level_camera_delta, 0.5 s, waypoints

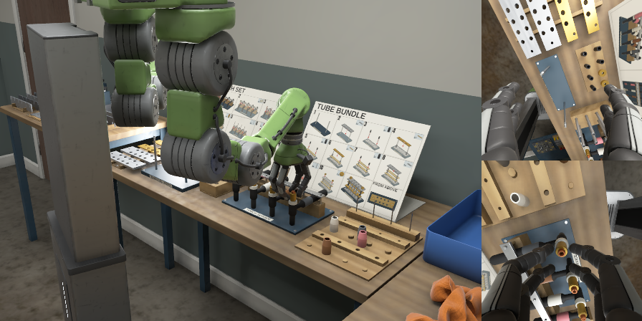R 136 573 1259, 0 100 0, -87 0 -50, 23, tips 18 -19 147, 18 20 147, -18 19 147, -18 -19 146. L -257 460 1661, 0 100 0, 92 0 40, 126, tips 18 74 147, 18 -74 147, -18 -74 147, -18 74 147. Base. Camera 1529, 0 35 93, 100 0 0

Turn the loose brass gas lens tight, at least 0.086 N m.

R491500482500361500501t500500500i500500500m500500500r500500500 L500500500 B500500500
